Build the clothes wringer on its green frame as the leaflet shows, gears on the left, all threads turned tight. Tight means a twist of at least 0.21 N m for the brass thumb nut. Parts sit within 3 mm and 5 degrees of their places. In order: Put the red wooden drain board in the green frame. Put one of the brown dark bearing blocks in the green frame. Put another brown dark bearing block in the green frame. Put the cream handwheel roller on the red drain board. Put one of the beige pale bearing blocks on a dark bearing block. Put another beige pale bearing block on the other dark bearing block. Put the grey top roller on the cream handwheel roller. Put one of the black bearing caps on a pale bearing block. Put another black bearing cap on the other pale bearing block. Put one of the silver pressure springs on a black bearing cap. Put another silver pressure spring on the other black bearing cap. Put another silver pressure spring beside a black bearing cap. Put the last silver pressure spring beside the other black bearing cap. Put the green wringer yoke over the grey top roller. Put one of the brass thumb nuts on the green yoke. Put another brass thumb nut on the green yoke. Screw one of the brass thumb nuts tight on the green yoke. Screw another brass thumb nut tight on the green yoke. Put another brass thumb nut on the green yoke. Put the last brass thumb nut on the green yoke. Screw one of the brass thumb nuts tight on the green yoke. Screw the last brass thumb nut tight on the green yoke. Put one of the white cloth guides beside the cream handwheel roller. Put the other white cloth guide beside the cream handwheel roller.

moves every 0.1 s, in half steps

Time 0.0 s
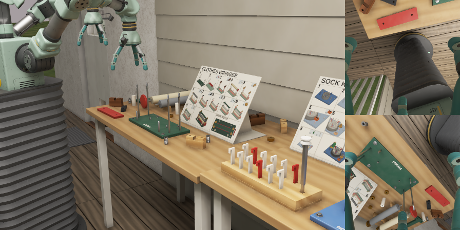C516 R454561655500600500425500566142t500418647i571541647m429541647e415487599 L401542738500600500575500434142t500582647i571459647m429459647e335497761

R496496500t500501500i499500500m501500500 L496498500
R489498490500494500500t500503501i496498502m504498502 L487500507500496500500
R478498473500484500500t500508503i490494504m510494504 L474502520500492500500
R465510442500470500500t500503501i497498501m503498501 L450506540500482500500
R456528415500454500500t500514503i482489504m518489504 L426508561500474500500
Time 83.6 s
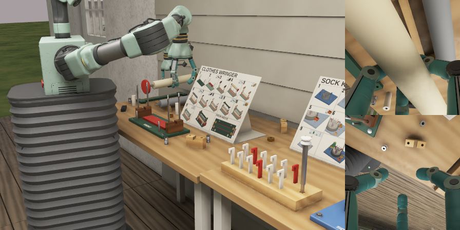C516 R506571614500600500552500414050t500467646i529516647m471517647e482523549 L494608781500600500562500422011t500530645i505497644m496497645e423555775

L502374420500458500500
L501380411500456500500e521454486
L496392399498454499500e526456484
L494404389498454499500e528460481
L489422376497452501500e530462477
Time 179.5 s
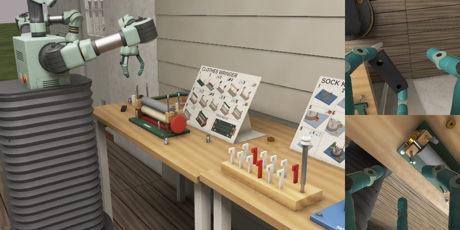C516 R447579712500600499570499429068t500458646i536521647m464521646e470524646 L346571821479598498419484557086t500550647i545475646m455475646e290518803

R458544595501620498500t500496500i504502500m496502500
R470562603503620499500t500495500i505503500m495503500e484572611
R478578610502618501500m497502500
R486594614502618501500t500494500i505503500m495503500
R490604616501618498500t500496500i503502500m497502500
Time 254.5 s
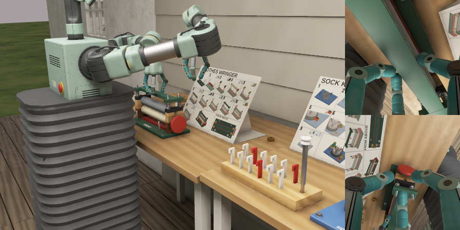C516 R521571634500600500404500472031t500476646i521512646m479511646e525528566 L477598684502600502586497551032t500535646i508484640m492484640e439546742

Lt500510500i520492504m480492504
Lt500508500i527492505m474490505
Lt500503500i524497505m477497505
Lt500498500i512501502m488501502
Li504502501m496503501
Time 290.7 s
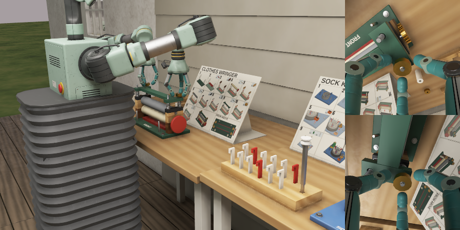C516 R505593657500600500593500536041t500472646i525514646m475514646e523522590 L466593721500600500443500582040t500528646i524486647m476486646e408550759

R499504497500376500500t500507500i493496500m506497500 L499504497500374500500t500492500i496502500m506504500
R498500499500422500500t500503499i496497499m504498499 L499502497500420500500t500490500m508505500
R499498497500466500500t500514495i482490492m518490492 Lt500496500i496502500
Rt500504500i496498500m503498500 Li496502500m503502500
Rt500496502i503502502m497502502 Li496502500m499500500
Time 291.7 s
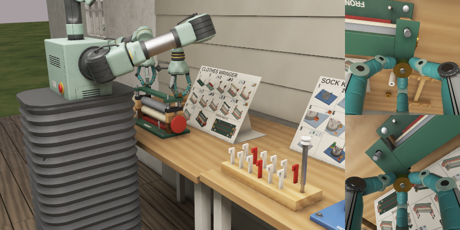C516 R505594657500600500560500580022t500480644i517509645m484509644e523520591 L466594721500600500408500538023t500520645i517491645m484491645e409554758

R499496497502524501500 L498494499501524498500t500479490i475514484m526515483
R499496497502568501500 L498496499501568498500t500480490
R499496497500612500500 L499494497500610500500i475513484m525515483
R499496497500636500500 L499496497502636501500i474514483m526516482
R499496497500642500500t500520489i471487481m525486483 L499496497502642501500i476513485m525515484
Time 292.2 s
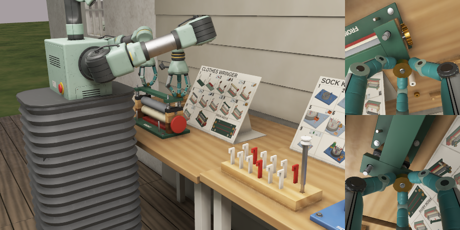C516 R505594657500600500595500532022t500480644i518508645m485509644e523522590 L465594721500600500445500584022t500519645i517491645m484490645e408551759

R499496497501644498500t500523487i468486477m528483479 L499496497500644500500t500480489i474514483m527516482
R499496497501644498500t500526484i465484473m531481475 L499494497500644500500t500477487i471515479m529518478
R499496497500644500500t500527483i463483471m532480473e508528502 L499494497499644502500t500475485i469517477m532519475
R499496497500644500500i464484471 L499494497500644500500
R499496497500644500500 L499494497500644500500i469516478
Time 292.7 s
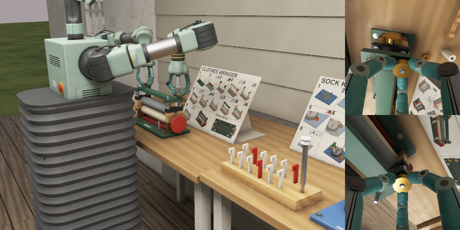C516 R505594657500600500576500435021t500481644i517508644m484509644e525527590 L466594721500600500544500590022t500519645i517491645m484490645e407543759

R499496497500644500500 L499494497500644500500t500476486
R499496497500644500500 L499494497500644500500
R499496497500644500500 L499494497502644501500
R499496497500644500500 L499494497500644500500
R499496497500644500500i464485472 L499494497500644500500
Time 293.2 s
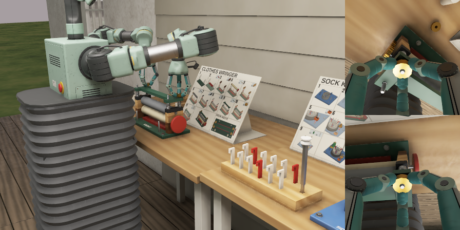C516 R505594657500600500493500400021t500481644i517508644m484509644e526532590 L466594721500600500598500518022t500519645i516490645m483491645e406537759

R499496497500644500500 L497494496500644500500
R499496497500644500500 L497494496500642500500
R499496497500644500500 L497494496500644500500
R499496497498644499500e504536506 L497494496502644501500
R499496497498642499500 L497494496502644501500
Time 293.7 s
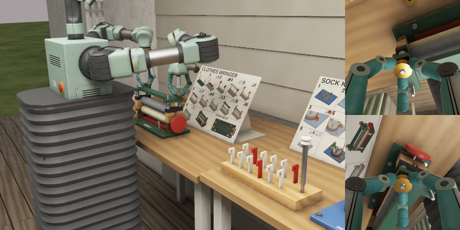C516 R505594657500600500406500465021t500481644i516509644m484509644e527538590 L466594721500600500558500418022t500519645i516491645m483491645e406532758

R499496497498642499500t500525485m533479472 L497494496500644500500
R499496497501644498500 L498494499500644500500
R499496497501644498500 L498494499500644500500
R499496497501644498500 L498494499500644500500
R499496497500644500500 L498494499500644500500
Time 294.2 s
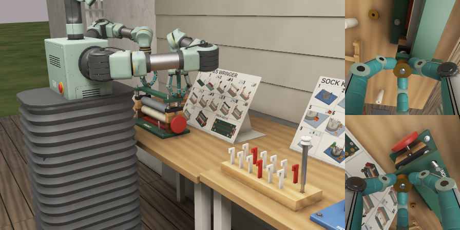C516 R505594657500600500416500554021t500481644i516509644m484509644e527546591 L466594721500600500469500405022t500519645i516491645m484491645e406528757

R499496497500644500500 L498494499500644500500
R499496497500644500500i463485471m533480471e497544514 L498494499500642500500
R499496497500644500500 L498494499502642501500
R499496497500618500500 L498494499502618501500
R501494498500574500500 L498494499502576501500
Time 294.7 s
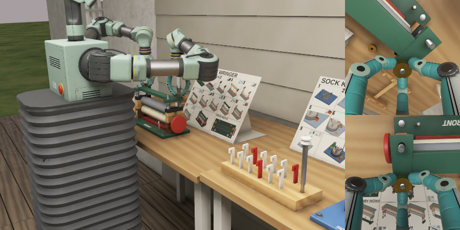C516 R505594657500600500507500600021t500481644i516509644m484509644e527555593 L465594721500600500402500482022t500519645i516491645m484490645e405525756

R501494498500532500500 L498494499500534500500
Li469515478m532518475
hold
hold
R499498497500500500500
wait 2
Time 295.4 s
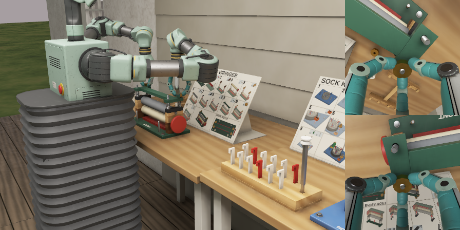C516 R505594657500600500516500599021t500481644i516509644m484509644e527556594 L465594721500600500400500491022t500519645i516490645m484490645e405524756

hold
R499498497500500500500
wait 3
Rt500524486i465484472m533480472 Lt500477487i471514480m531518476
Rt500512495i481492490m518489490 Lt500489495i484507492m517509491
Rt500499500i499500500m501500500 Lt500501500i500500501m500500501
Rt500499500i501501500m499501500 Lt500502500i501499500m499499500
Rt500498500i502501500m498501500 Lt500502500i502499500m498499500
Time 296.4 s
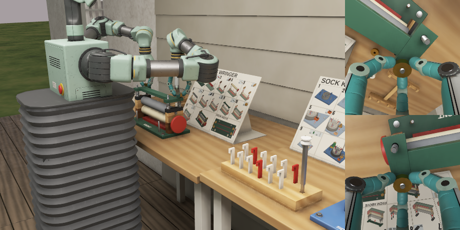C516 R505594657500600500517500599025t500479644i518510645m483510645e527556594 L465594721500600500400500491025t500520646i518490646m483490646e405524756

Rt500498500i501501500m498501500 Lt500503500i502499499m497499499
Lt500505500i504497499m495497499
L499498497t500505500i505497500m495497500
Rt500501499i500501499 Lt500504501m496498501
hold
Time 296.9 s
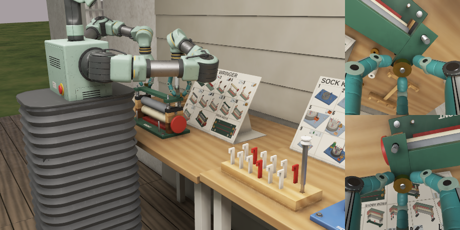C516 R505594657500600500516500599029t500478644i519511645m480511645e527556594 L466594721500600500400500490039t500528646i524486646m476486646e405524756

hold
R498494499500470500500 L499496497500472500500t500501500
R498490499500424500500 L499492497500426500500m499500500
R501488498500384500500 L498490499500384500500
R501488498500364500500 L498490499500364500500
R499492497500360500500 L498492499501358498500
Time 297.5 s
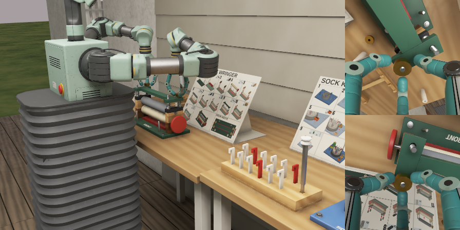C516 R505593657500600500464500593029t500478643i519512644m480511645e527550593 L465593721500600500419500442041t500529646i524486646m475486646e405525756

R498494499500358500500i500499500 L499496497501356498500
R499496497500358500500 L499498497501356498500
R499496497500356500500 L499498497500356500500
R499496497502356501500t500499501i502501501m498501500 L498496499500356500500
R499496497502356501500 L498496499500356500500
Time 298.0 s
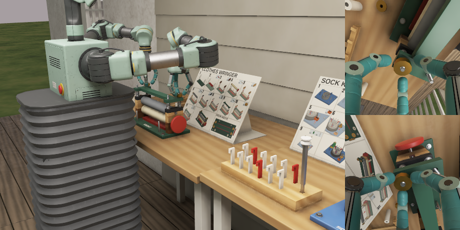C516 R505593657500600500402500517029t500478644i520511645m480511645e527541591 L466593721500600500508500400041t500529646i524486646m475486646e405529757

R499498497502358501500t500498501i503502501 L498496499501356498500
R499498497500358500500t500496502i503502501m498501501 L499498497501356498500
R498498499500358500500t500496502m497502501 L499498497501358498500
R498496499500358500500t500496502i502501501 L499498497500358500500
R496498498500358500500m498501501 L498498499500356500500
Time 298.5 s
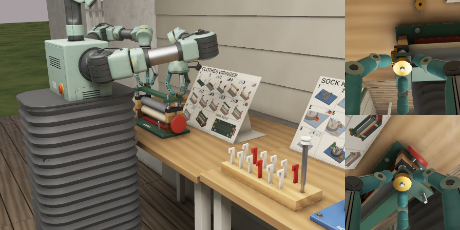C516 R505593657500600500427500432037t500474646i523513646m477513646e526534590 L466593721500600500585500447041t500529646i524486646m475486646e406534758

R497498496500358500500 L499496497500356500500
R499498497502356501500t500499500 L499498497500356500500
R499496497502356501500 L499498497500356500500
R499496497502356501500 L499498497501356498500
R499498497500358500500 L498496499501356498500
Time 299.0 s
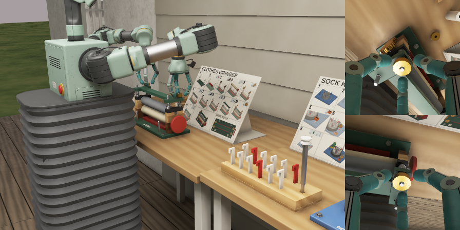C516 R505593657500600500531500405040t500472647i524514646m475514647e525529590 L466593721500600500583500555041t500529646i524486646m475486646e406539759

R498498499500358500500 L496496498500356500500
R498498499500358500500 L498498499500356500500
R498498499500358500500 L499498497500356500500
R499496497502358501500 L499498497500358500500
R499498497502356501500 L499498497500358500500
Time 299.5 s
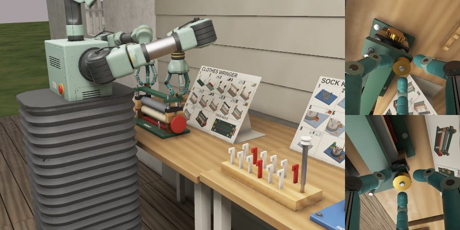C516 R505593657500600500597500477040t500472647i524514646m475514647e524524590 L466593721500600500495500600041t500529646i524486646m475486646e407545759

R499498497502356501500 L499500497500358500500
R499502497500356500500 L499502497500356500500
R499504497500358500500t500501500i499500500 L499504497500356500500m501500500
R499504497500386500500t500505500i496498500m504498500 L499504497500384500500t500491500i493504500m508504500
R498500499500430500500 L499502497500430500500t500496499i496503499m506503498
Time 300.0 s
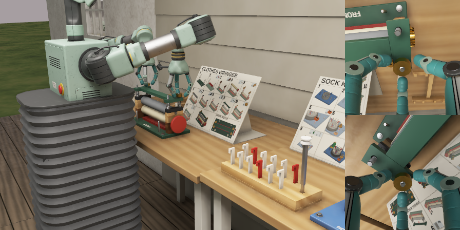C516 R505594657500600500571500570038t500473647i523513647m476514647e523521590 L466594721500600500413500549038t500527646i523486646m477487647e409553759

Rt500505500i496498500m504498500 Lt500485494i481511491m519511491
Rt500505500i496497500m504498500 Lt500496500i497502500m504502500
Rt500505500i496497500m504498500 Lt500503501i502499501m498499501
Rm504498500 Lt500490496i486508493m514508493
Rt500512494i486492492m514492492 Lt500477487i471517480m529517479
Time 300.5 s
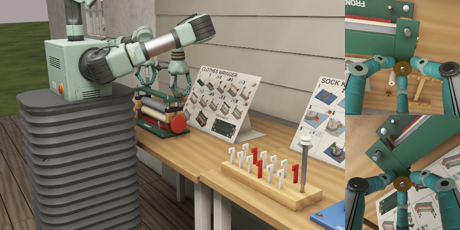C516 R505594657500600500562500579026t500479647i518511647m482511647e523521590 L466594721500600500407500538025t500521645i518490645m483490645e409553758

Rt500521488i474485482m525485483 Lt500471482i465521471m536521470
R499498497500530500500t500517491i479488487m519489488 L498496499502528501500m534520471
R498496499501574498500t500513494i483490491m514493493 L496496498502572501500i467520472m533520472
R498496499501616498500i483490490m515492492 L496496498500614500500
R498496499501636498500i482489490 L496496498500636500500
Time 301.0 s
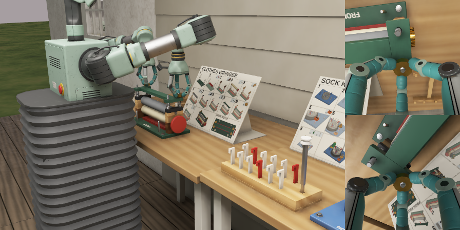C516 R505594657500600500584500555023t500481646i517510646m484509645e523522590 L466594721500600500424499564021t500519644i515490644m485490644e409551759

R498496499500642500500t500515493i481489489m517491491 L498496499500644500500
R498498499500642500500t500517491i478487487m519490489e509528500 L498496499500644500500
R498498499500644500500t500519490i476486485m522489487 L498496499500644500500
R501496498500644500500i476486484m522488486 L498496499500644500500
R501496498500644500500t500519490 L498496499500644500500
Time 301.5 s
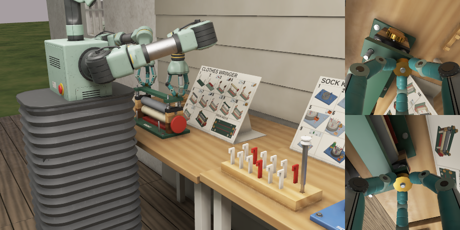C516 R505594657500600500590500457022t500481646i517510646m484509645e524526590 L466594721500600500516500599021t500519644i515490644m485490644e407544759

R501496498501644498500i476485484 L498496499500644500500
R501496498501644498500t500520489m523489486 L500496500500644500500
R501496498501644498500 L500496500500644500500
R501496498500644500500 L500496500500644500500
R501496498500644500500 L500496500500644500500
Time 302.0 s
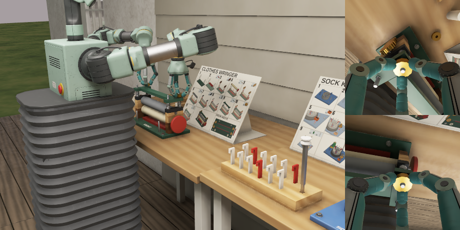C516 R504594657500600500510500400022t500481646i517510646m484509645e526531590 L465594721500600500593500536021t500519644i515490644m485490644e406538759

R501496498500644500500i475485483m524488485 L500496500500644500500i468522473m533521472
R502496496500644500500 L500496500500644500500
R502496496500644500500 L501496498500644500500
R502496496500644500500t500520489i475484482 L501496498500644500500
R500496496500644500500e504538506 L501496498500644500500
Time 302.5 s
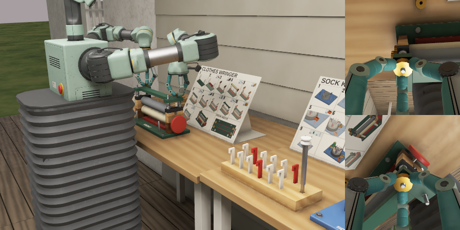C516 R505594657500600500419500441022t500482645i517510646m484509645e527537590 L465594721500600500579500438021t500519644i515490644m484491644e406533758

R500496496500644500500 L501496498500644500500
R500496496500644500500t500520489i474483482m525488484 L499496497500644500500
R500496496500644500500 L499496497500644500500
R500496496500644500500 L499496497500644500500
R498496495500644500500 L499494497500644500500
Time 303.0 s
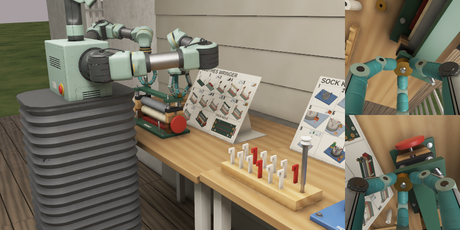C516 R505594657500600500408500539022t500482645i517510646m484510645e527545591 L466594721500600500487500401021t500520644i515490644m485491644e405529757

R497496496500644500500 L499494497500644500500i469522473
R497496496500644500500 L499496497500644500500
R497496496500644500500 L497496496500644500500
R497496496500644500500 L497496496500642500500
R497496496500616500500 L497494496500614500500
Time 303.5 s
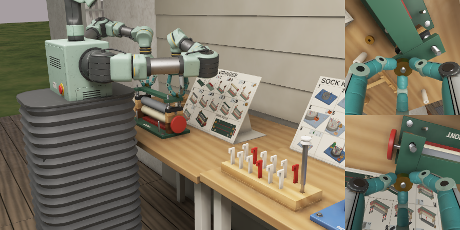C516 R505594657500600500487500599022t500482645i518510646m484510645e527552593 L466594721500600500408500460021t500520644i515490644m485491644e405525756

R497496496500570500500 L497494496500570500500
hold
R498494499500506500500t500514493i480488488m517491491
Ri481488488m516492491
Ri480488488
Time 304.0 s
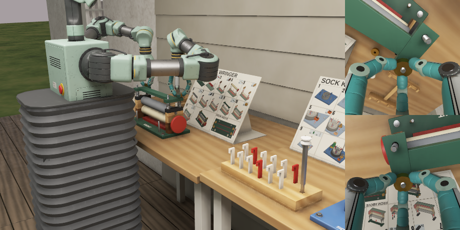C516 R505594657500600500518500598022t500481646i518510646m484510645e527555593 L466594721500600500401500490021t500520644i515490644m485491644e405524756

Rt500510495i485491492m512494494 Lt500480489i476517483m525516482
Rt500503499i495497498m504498499 Lt500494497i492506496m508505496
Rt500499500i501500500m499500500 Lt500501500i501500500m499500500
Rt500498500i502501500m498501500 L496496498t500502500i502499500m498499500
Rt500497500i502502500m497502500 Lt500503500i502499500m498499500
Rt500496500i503502500m497503500
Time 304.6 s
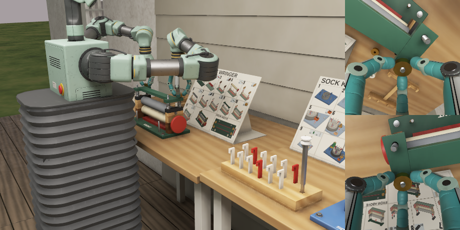C516 R505594657500600500518500598029t500477646i520511646m481511646e527554593 L466594721500600500401500490028t500523645i518488645m481489645e405524756

Rt500495500i504503500m495503500 Li501500499m499500499
Rt500496500m495502500 Lt500499500i501500499
Rt500497500 Lt500499500
hold
R497498496500490500500i501501500 L499496497500490500500
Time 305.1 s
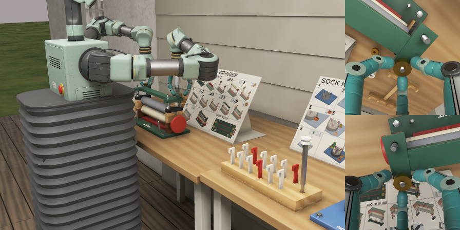C516 R505594657500600500518500598039t500472646i524514646m476514646e527554594 L466594721500600500401500490029t500523645i519488644m481489644e405524756

R497496496500450500500 L499494497500450500500
R499492497500404500500m499501500 L499492497500406500500t500501500i501499501m498499501
R499492497500370500500e503468495 L498492499500374500500i502499501
R498492499500358500500 L498492499500362500500t500502501m498498501
R496494498500354500500 L498494499500358500500t500503501i503499501m497498501
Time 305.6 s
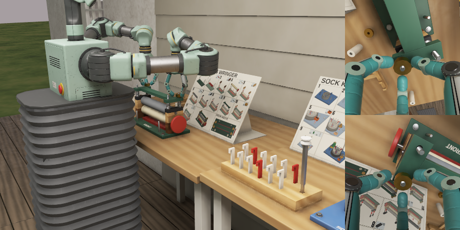C516 R505593657500600500447500585041t500472646i525514646m475515646e527549592 L466593721500600500432500427033t500524645i521487645m479487645e405526756

R498496499500354500500 L499496497503356499500t500504501i503499501m497498501
R499496497500354500500 L497496496502356501500t500503501i503499501m497499501
R499496497500354500500 L497496496501356498500t500502501i502499501
R499496497502354501500 L499498497501358498500
R497498496500354500500 L498498499501358498500
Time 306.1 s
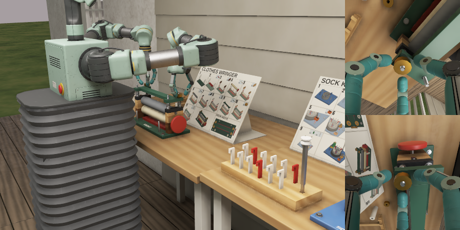C516 R505593657500600500400500506041t500472646i525514646m475515646e527541591 L465593721500600500518500402040t500528646i524486646m476486646e405529757

R498498499500354500500 L498498499500358500500
R499498497500354500500 L498496499500356500500
R498498499500354500500 L499496497500356500500
R499496497502354501500 L499496497501356498500
R499496497502354501500 L497498496501358498500
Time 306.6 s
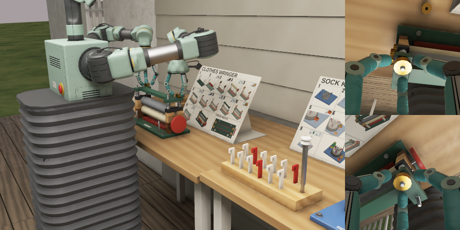C516 R505593657500600500454500411041t500472646i525514646m475515646e526534590 L466593721500600500597500475040t500528646i524486647m476486646e406534758

R497498496500354500500 L498498499501358498500
R498498499500354500500 L499498497500358500500
R498498499500352500500 L499498497500356500500
R498498499500354500500 L499500497500358500500
R499500497500354500500 L499500497500358500500e506524501
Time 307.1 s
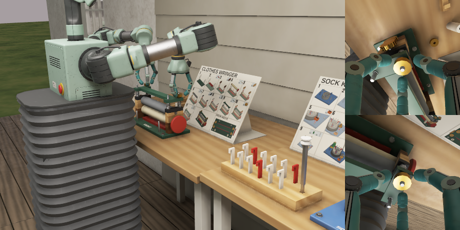C516 R505593657500600500546500411041t500472646i525514646m475515646e525528590 L466593721500600500578500562040t500528646i524486647m476486646e406539759

R499502497500354500500 L499502497500358500500
R499504497500364500500t500504500i496498500m503498500 L498504499500366500500t500495500i496502500m504502500
R499502497502404501500t500507500i494496500m507496500 L498502499502406501500
Rt500509497i488493495m511494496 Lt500495500i496502500
Rt500502500i498499500m501499500 L499498497t500495500i496502500m504502500
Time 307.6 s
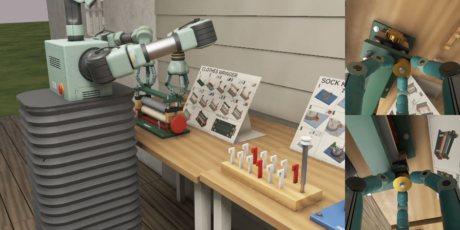C516 R505594657500600500597500475026t500478645i518510645m482511645e524525590 L465594721500600500508500600031t500523646i520488647m479488646e407544759

Rt500498501i498499501m502499501 L499498497500498500500t500495500i496502500m504502500
R499496497500500500500t500508497i490494496m509494496 Li496502500m504502500
Rt500521490i475486484m525486485 Lt500495498i493504497m507504497
Rt500521490 Lt500486492i481511488m518511489
R498496499500510500500t500520490i475486483m523487485 L497498496500508500500t500479488i473516481m526515482
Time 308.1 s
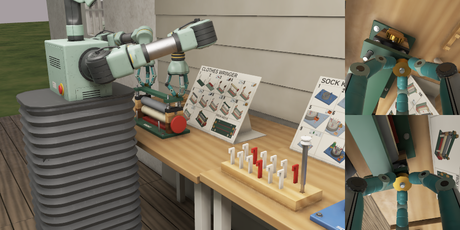C516 R505594657500600500597500475022t500480645i517510645m484509645e524525590 L465594721500600500508500600023t500518646i517491646m483490646e407544759

R498496499500546500500t500521489i473485482m525487484 L499496497500542500500t500482490i476513485m523513485
R498496499500586500500 L499494497500580500500t500482490i475513484m524514484
R499496497501616498500m525487483 L499494497500608500500t500483491i477512486m523513486
R499496497501626498500t500523487i471482478m528485480 L499496497500618500500t500486493i481510489m519511489
R499496497500628500500t500522488i473483480m527486482e506526501 L497496496500620500500m520511489
